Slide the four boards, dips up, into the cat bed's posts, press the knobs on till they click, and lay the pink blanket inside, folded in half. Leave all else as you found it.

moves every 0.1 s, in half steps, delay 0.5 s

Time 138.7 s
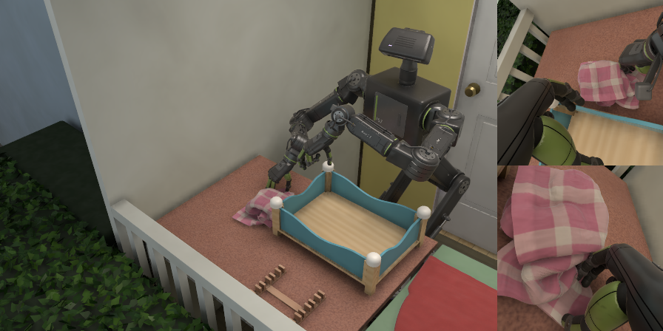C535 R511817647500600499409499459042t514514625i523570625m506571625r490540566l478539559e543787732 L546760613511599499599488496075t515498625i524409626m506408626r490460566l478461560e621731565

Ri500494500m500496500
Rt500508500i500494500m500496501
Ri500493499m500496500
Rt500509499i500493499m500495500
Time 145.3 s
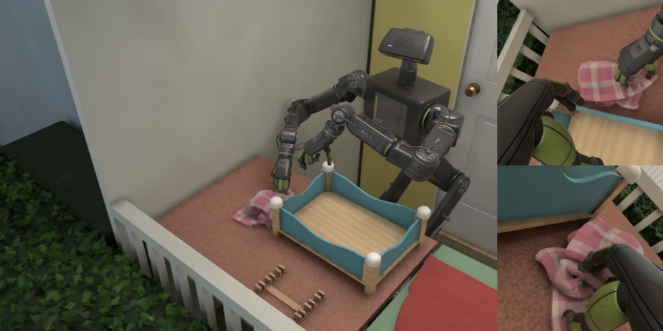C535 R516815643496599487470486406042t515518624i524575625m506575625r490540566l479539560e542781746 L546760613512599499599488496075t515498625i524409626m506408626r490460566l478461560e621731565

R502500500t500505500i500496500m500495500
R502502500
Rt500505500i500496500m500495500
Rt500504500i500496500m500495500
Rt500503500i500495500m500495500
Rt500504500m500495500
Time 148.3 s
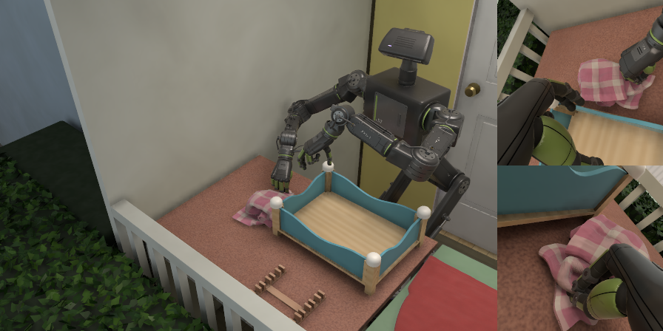C535 R516816643496599487470486406000t516544624i523549625m506545625r490540562l479540556e542781746 L546760613512599499599488496075t515498625i524409626m506408626r490460566l478461560e621731565

R500460502t499501499i498499499m500503499r499501499
R498456502i499498499r499501502l500500502
R498456504t500507497i498494498m499499498r500500503
R500460504t501518493i497489496m499493496r500501500l500501500
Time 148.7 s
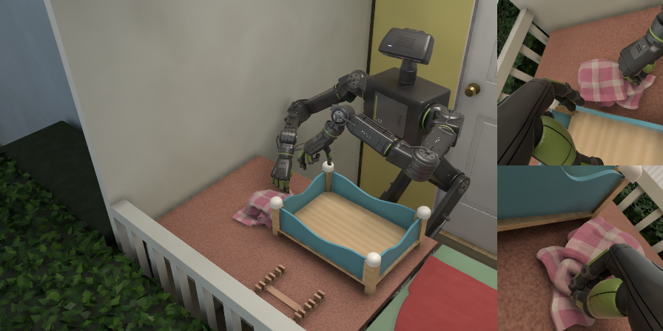C535 R516813643496599487470486406000t516546623i525549625m506546625r491540559l479540553e541780745 L546760613512599499599488496075t515498625i524409626m506408626r490460566l478461560e621731565

R500464502t500509497i498493498m499497499r500501497l500501498
R500476502502500500500t499499500i499498499m500502501r500501497
Rt499497500i499498499r500501500l501500500
Rm500502501r500499503l501499502
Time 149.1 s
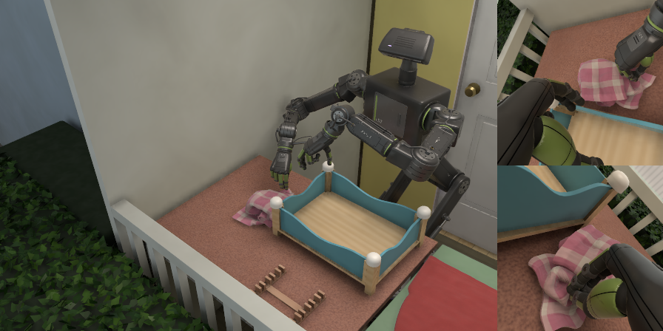C535 R515804643496599486469486406000t516545623i524552626m506549624r490541558l478541553e539776745 L546760613512599499599488496075t515498625i524409626m506408626r490460566l478461560e621731565

Rt499501499r500499504l501499503
hold
hold
R498494496500506500500t499499500i501503501m499504502 L507494489500502502500
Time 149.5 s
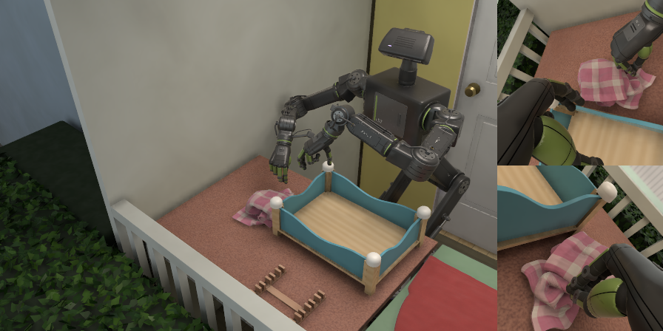C535 R515798644496599487470486406000t516545623i524551626m506548624r490542557l478542552e538774745 L546760613512599499599488496075t515498625i524409626m506408626r490460566l478461560e621731565

R494488494502512498500t499485502i504516503m500518504r500500502l500500501 L514492477500504504500
R487482491504520498500t498463502i504536503m500537504l500500502 L523488462503506508500
R483478487506528498500t500455500i501548499m500543500 L530484449503508510500
R479474486508532495500i499535498m500532498r500500502l500500502 L534480443501508510500e560504469
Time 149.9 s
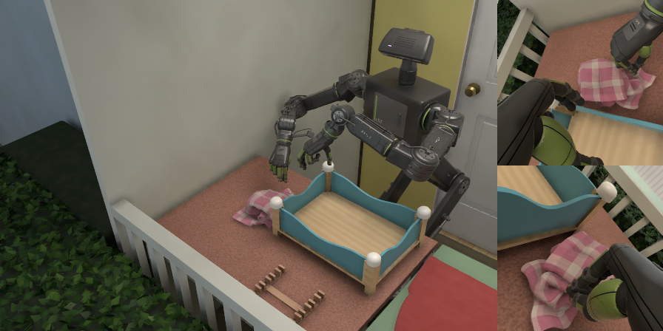C535 R515798644496599487470486406000t515543623i524549625m505548624r490541560l479540555e538774745 L546760613512599499599488496075t515498625i524409626m506408626r490460566l478461560e621731565

R477474486508534495500i497520496m500516497 L532482445501508510500e558504473
R473476484508536495500m501505498r500500502l500500502 L525484458501506508500e547504480
R473480484510536495500i499506498r500500502 L516490473500504504500
R471484484508534495500i500505498l500499501 L509494487
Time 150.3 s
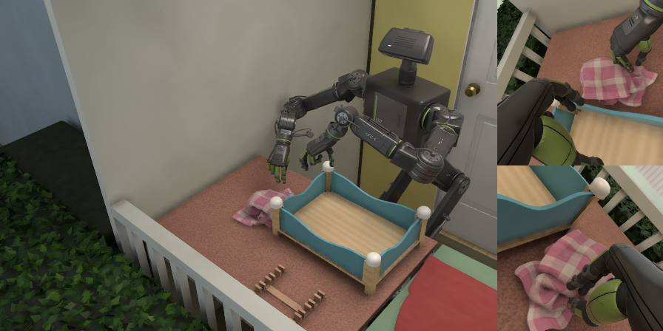C535 R513796643496599489459489410037t514520626i527571629m505575629r490541562l479540556e536774740 L549758607508600500599492492075t515498625i524409626m506408626r490460566l478461560e629733560

R473488484506534496500i500504498r500499501
R475490486506536494500t500501501i500504498m500499500
R479494490504536494500i500504498l501499501
R481496489502536494500i500504498
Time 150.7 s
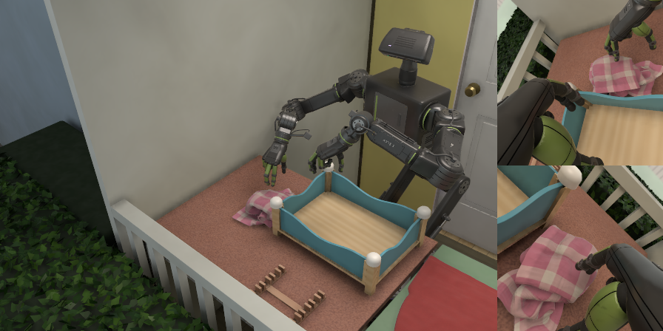C535 R507791639499600496437496423085t515496624i524594628m506598626r490541564l478540558e533772730 L555755597501600500599499487075t515498625i524409626m506408626r490460566l478461560e639733556

R481496487502536494500i500504498
R481498487501534492500i500504498
R479500488501534492500i501504498
R477502486502536494500i501504498
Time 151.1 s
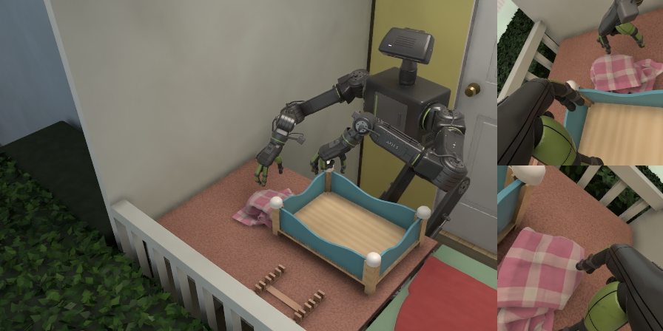C535 R502789636504600500419503442085t515495624i523594628m506598625r490540566l478539559e532770720 L555755596501600500599499487075t515498625i524409626m506408626r490460566l478461560e640733556

R477504486502536494500i501504498
R477502486501536492500i500504498
R477502488501536492500i500504498
R477502486501536492500i500504498
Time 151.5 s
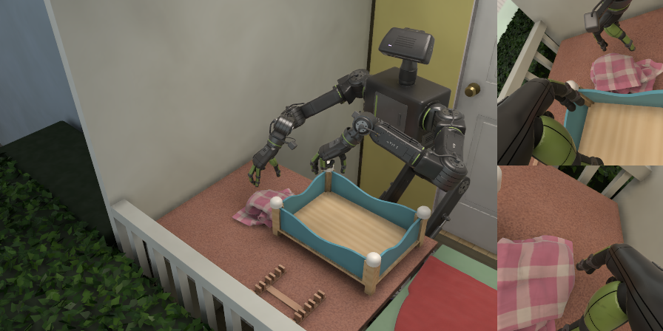C535 R498789633510600500407509465084t515496625i523594628m506597625r490540566l479539560e532769711 L555755596501600500599499487075t515498625i524409626m506408626r490460566l478461560e640733556

R477502486502534494500i500504498
R479502488502534494500i500504498
R481502489502532494500i501504498
R485500493502522496500i501504498
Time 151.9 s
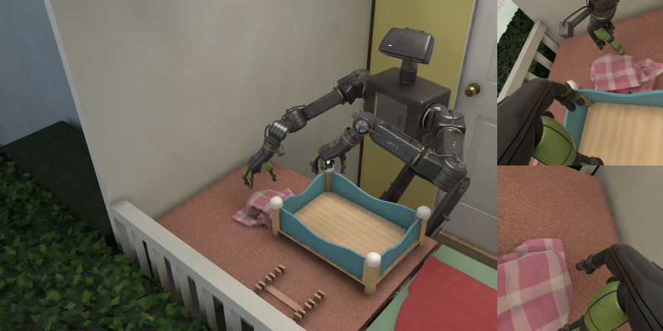C535 R493791630516599498402516491084t515496625i523594628m506597625r490540566l479539560e533766701 L555755596501600500599499487075t515498625i524409626m506408626r490460566l478461560e640733556

R490498497502516498500i501504498
Ri500505498
R500498500i500505498
Ri500505498
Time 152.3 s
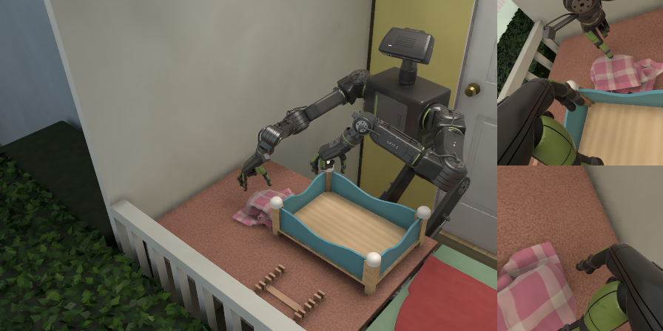C535 R489792627520598495403521514084t515496625i523594628m506597625r490540566l479539560e535762693 L555755596501600500599499487075t515498625i524409626m506408626r490460566l478461560e640733556

R502498502i500504498
Ri500504498
Ri501504498
Ri501504498 L498498502
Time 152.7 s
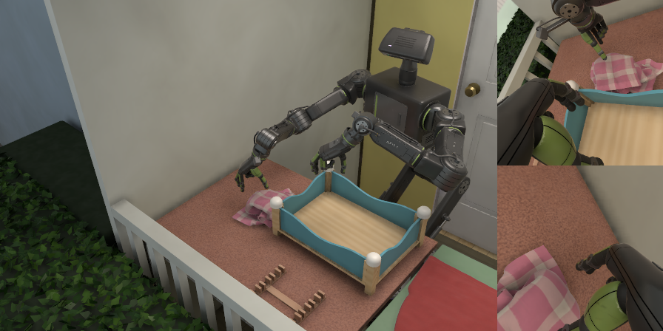C535 R486792625522597494406523527084t515496625i523594628m506597625r490540566l479539560e536759688 L555755596501600500599499487075t515498625i524409626m506408626r490460566l478461560e640733556

Ri501504498 L498498504
Ri500504498
Ri500504498
Ri500504498
Ri500505498
R504506502i500505498
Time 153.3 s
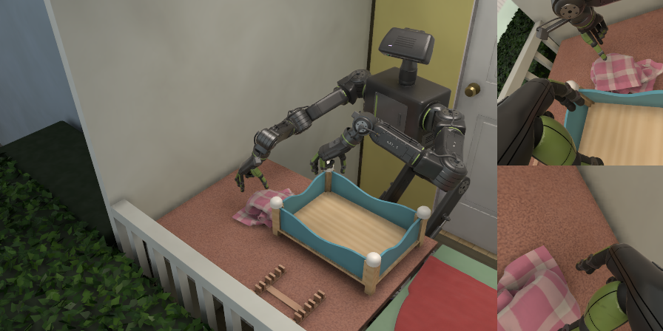C535 R487792625522597494406523526084t515496625i524594628m506597625r490540566l479539560e536759688 L555755596501600500599499487075t515498625i524409626m506408626r490460566l478461560e640733556

R506522502498500500500i501505498
R512540503i501504498e501522510
R516554503i501504498
R516556503i500504498
R516550501i500504498
R514542501i500504498
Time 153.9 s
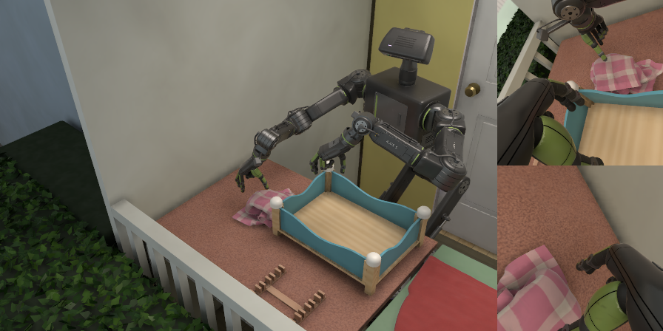C535 R487794625522597493406523526084t515496625i523594628m506597625r490540566l479539560e536760688 L555755596501600500599499487075t515498625i524409626m506408626r490460566l478461560e640733556

R510536499i500504498
R508526499i500504498
R504510502i501504498
Rt501500500i501505498
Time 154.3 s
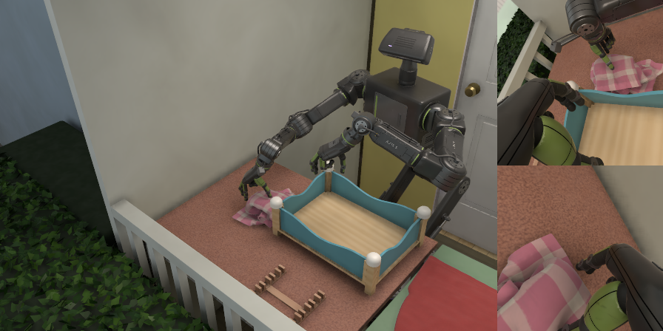C535 R490806625522597493406523526084t515496625i523594628m506597625r490540566l479539560e538767691 L555755596501600500599499487075t515498625i524409626m506408626r490460566l478461560e640734556

Ri501505498
Ri500505498
Ri500504498
Rt500504500i500505498m500495500
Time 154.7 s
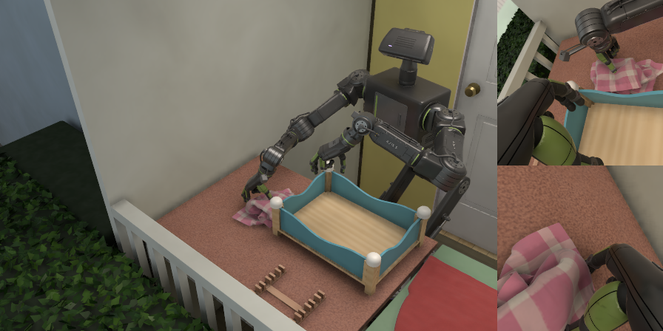C535 R491812625522597493406523526084t515496625i523593628m506597625r490540566l479539560e539770691 L555755596501600500599499487075t515498625i524409626m506408626r490460566l478461560e640733556

Ri500505498
Rt500504500i500505498m500495500
Rt500504500i501505498m500495500
Rt500504500i501505498m500495500
Rt500504500i501505498m500495500
Rt500504500i500509498m500495500
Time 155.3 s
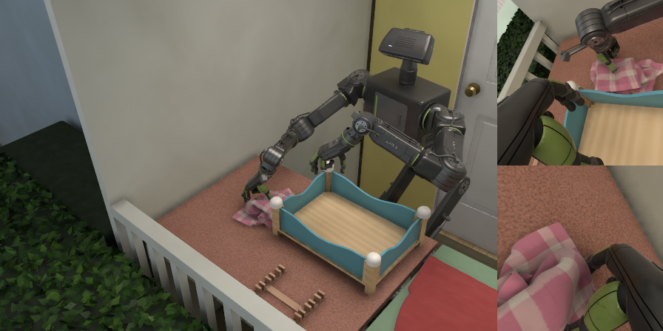C535 R491812625522597493406523526080t515499625i523594628m506593625r490540566l479539560e539770691 L555755596501600500599499487075t515498625i524409626m506408626r490460566l478461560e640734556

Rt500504500m500495500
Rt500504500m500495500
Rt500505500m500495500
Rm501495500
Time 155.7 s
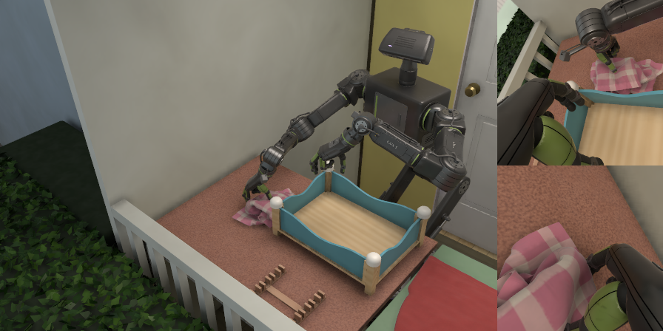C535 R491812625522597493406523526074t515502624i524595627m506588625r490540566l479539560e539770691 L555755596501600500599499487075t515498625i524409626m506408626r490460566l478461560e640734556

Rt501505500m501495500
Rt501499500m500495500
Rm500495500
Rt500498500m500495500
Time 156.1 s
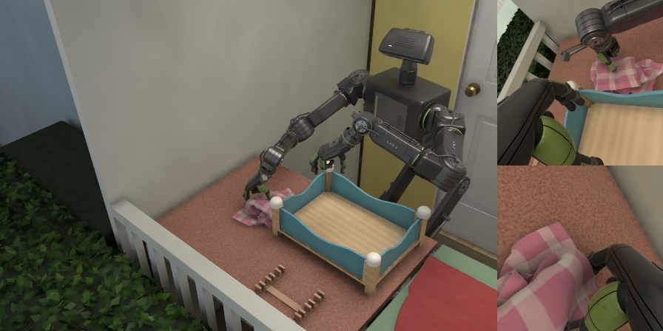C535 R491812625522597493406523526071t514505624i523601626m506582625r490540566l479539560e539770691 L555755596501600500599499487075t515498625i524409626m506408626r490460566l478461560e640734556

Rm500495500
Rm500495500
Rm500495500
Rm500495500
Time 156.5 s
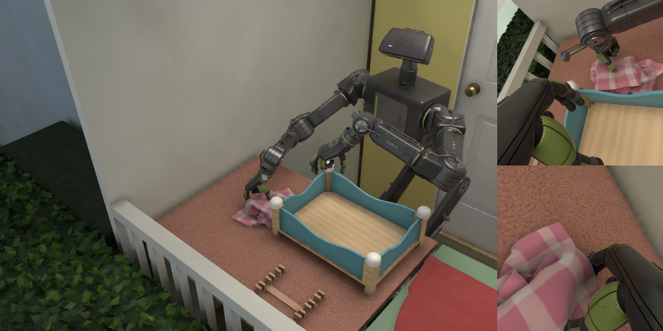C535 R491812625522597493406523526067t515506624i523602626m506575625r490540566l479539560e539770691 L555755596501600500599499487075t515498625i524409626m506408626r490460566l478461560e640734556

Rm500495500
Rm500495500
Rm500494500
Rm500494500
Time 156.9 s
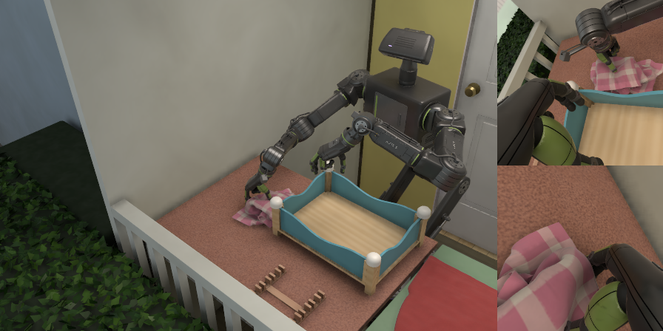C535 R491812625522597493406523526065t515505624i523602626m506569625r490540566l479539560e539770691 L555755596501600500599499487075t515498625i524409626m506408626r490460566l478461560e640734556

Rm500494500
Rm500494500
Rm500494500
Rm500494499
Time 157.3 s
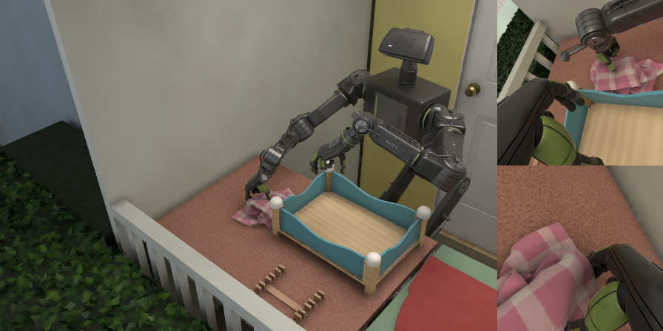C535 R491812625522597493406523526062t515505624i523602626m506562626r490540566l479539560e539770691 L555755596501600500599499487075t515498625i524409626m506408626r490460566l478461560e640734556

Rm500494499
Rm500494500
hold
Rt501506500i500499500m500499499l500500499
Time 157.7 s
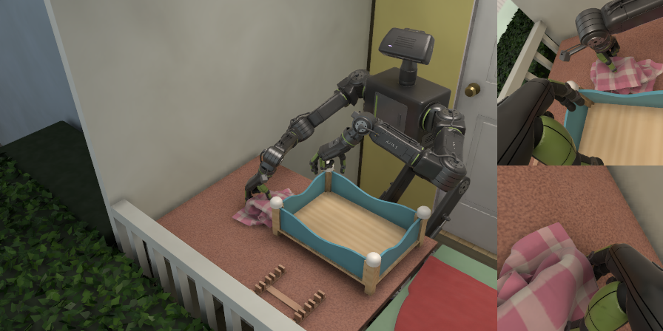C535 R491812625522597493406523526058t515505624i523602626m506555626r490540566l479539560e539770691 L555755596501600500599499487075t515498625i524409626m506408626r490460566l478461560e640734556

Rt500506500i500498500m500499500
Rt500506500m500499500
Rt500506500
Rt500506500l500500501
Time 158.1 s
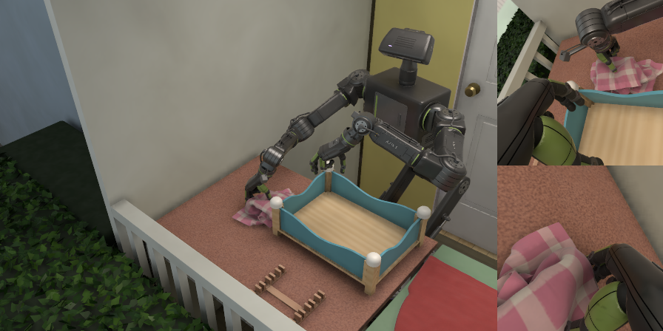C535 R491812625522597493406523526054t515505624i523602626m506548626r490540566l479539560e539770691 L555755596501600500599499487075t515498625i524409626m506408626r490460566l478461560e640734556

Rt500506500
Rt500506500
Rt500506500i501508498
Rt500506500
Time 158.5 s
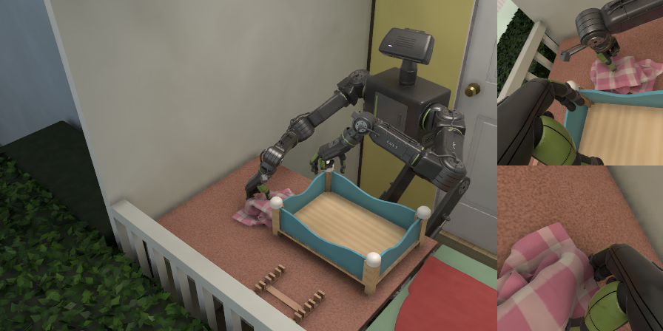C535 R491812625522597493406523526045t515511624i523596627m506547625r490540566l479539559e539770691 L555755596501600500599499487075t515498625i524409626m506408626r490460566l478461560e640734556

Rt501506500
Rt501506500i500503499
Rt500506500
Rt500505500
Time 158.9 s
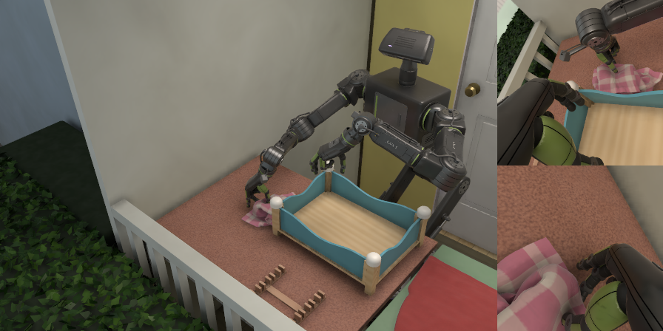C535 R491812625522597493406523526040t514516624i523596627m506546625r490540566l479539560e539770691 L555755596501600500599499487075t515498625i524409626m506408626r490460566l478461560e640734556

Rt500505500
Rt500505500
Rt500506500
Rt500506500
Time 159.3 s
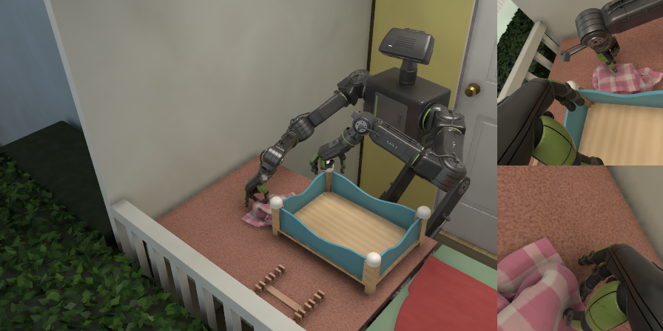C535 R491812625522597493406523526038t515522625i524603625m506547625r490540566l479539560e539770691 L555755596501600500599499487075t515498625i524409626m506408626r490460566l478461560e640734556

Rt500506500
Rt500506499
Rt500508499
hold
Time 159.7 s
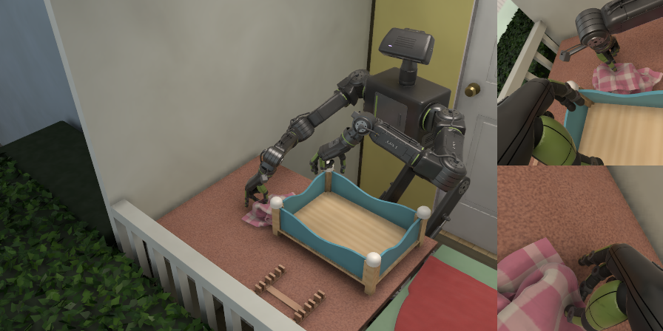C535 R491812625522597493406523526034t515526625i524603625m506547625r490540566l479539560e539770691 L555755596501600500599499487075t515498625i524409626m506408626r490460566l478461560e640734556

hold
Rt501507498i500498501m499496498l500500499
Rt501514495i500494501m499493496r500500498l500500498
Rt502520493i500491502m498490494r500500497l501500497
hold
Rr500500497l501501497
Rt501513495r500500497
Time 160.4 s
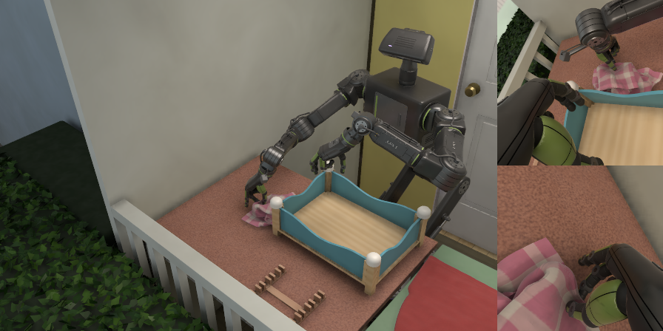C535 R491812625522597493406523526029t515531625i524602626m506548626r490540566l479539559e539770691 L555755596501600500599499487075t515498625i524409626m506408626r490460566l478461560e640734556

Rl501500498
Rm503491495r500500497l500500498
Rl500500498
Rr500501497l500500498
Rl500501498
